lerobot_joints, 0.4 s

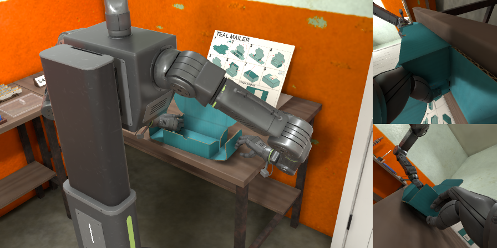R joints 32 57 -82 75 2 63 38, 384 -202 45, 15 74 -65, 13 64 76, 18, tips 13 26 104, 17 55 105, 4 57 105, -10 58 102, -23 60 91. L joints -6 39 -45 111 -31 -17 -15, 420 105 36, 88 10 -46, -11 99 0, 0, tips 13 -33 103, 18 -43 105, 4 -44 104, -10 -44 102, -23 -41 92. Torso joints 767. Base. Camera -688 -763 879, 69 51 -51, 58 -81 -3
{"right_j1.pos": 32.0, "right_j2.pos": 57.4, "right_j3.pos": -81.8, "right_j4.pos": 74.6, "right_j5.pos": 2.2, "right_j6.pos": 62.9, "right_j7.pos": 38.2, "right_grip.pos": 22, "right_thumb_x.pos": 13.0, "right_thumb_y.pos": 25.7, "right_thumb_z.pos": 104.0, "right_index_x.pos": 17.5, "right_index_y.pos": 55.4, "right_index_z.pos": 105.1, "right_middle_x.pos": 3.7, "right_middle_y.pos": 57.2, "right_middle_z.pos": 105.2, "right_ring_x.pos": -10.1, "right_ring_y.pos": 57.9, "right_ring_z.pos": 101.8, "right_little_x.pos": -22.7, "right_little_y.pos": 59.8, "right_little_z.pos": 91.4, "left_j1.pos": -5.7, "left_j2.pos": 39.0, "left_j3.pos": -44.7, "left_j4.pos": 110.7, "left_j5.pos": -30.6, "left_j6.pos": -17.3, "left_j7.pos": -15.3, "left_grip.pos": 0, "left_thumb_x.pos": 12.6, "left_thumb_y.pos": -33.2, "left_thumb_z.pos": 103.4, "left_index_x.pos": 17.6, "left_index_y.pos": -42.8, "left_index_z.pos": 104.9, "left_middle_x.pos": 3.9, "left_middle_y.pos": -43.8, "left_middle_z.pos": 104.4, "left_ring_x.pos": -10.3, "left_ring_y.pos": -43.8, "left_ring_z.pos": 101.9, "left_little_x.pos": -23.5, "left_little_y.pos": -41.1, "left_little_z.pos": 92.1, "t1.pos": 767.0, "forward.pos": 0.0, "left.pos": 0.0, "turn_left.pos": 0.0}

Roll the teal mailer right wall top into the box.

{"right_j1.pos": 32.2, "right_j2.pos": 57.2, "right_j3.pos": -81.8, "right_j4.pos": 74.7, "right_j5.pos": 2.1, "right_j6.pos": 62.5, "right_j7.pos": 38.3, "right_grip.pos": 30, "right_thumb_x.pos": 12.3, "right_thumb_y.pos": 20.9, "right_thumb_z.pos": 104.7, "right_index_x.pos": 17.5, "right_index_y.pos": 57.2, "right_index_z.pos": 105.7, "right_middle_x.pos": 3.7, "right_middle_y.pos": 56.7, "right_middle_z.pos": 105.1, "right_ring_x.pos": -10.1, "right_ring_y.pos": 58.4, "right_ring_z.pos": 101.8, "right_little_x.pos": -22.7, "right_little_y.pos": 59.6, "right_little_z.pos": 91.4, "left_j1.pos": -8.0, "left_j2.pos": 36.9, "left_j3.pos": -42.1, "left_j4.pos": 109.2, "left_j5.pos": -34.1, "left_j6.pos": -14.6, "left_j7.pos": -15.0, "left_grip.pos": 0, "left_thumb_x.pos": 17.9, "left_thumb_y.pos": -61.2, "left_thumb_z.pos": 88.3, "left_index_x.pos": 16.0, "left_index_y.pos": -26.2, "left_index_z.pos": 96.1, "left_middle_x.pos": 4.2, "left_middle_y.pos": -37.9, "left_middle_z.pos": 101.3, "left_ring_x.pos": -9.7, "left_ring_y.pos": -40.0, "left_ring_z.pos": 100.5, "left_little_x.pos": -23.5, "left_little_y.pos": -41.0, "left_little_z.pos": 92.1, "t1.pos": 766.3, "forward.pos": 0.0, "left.pos": 0.1, "turn_left.pos": 0.0}
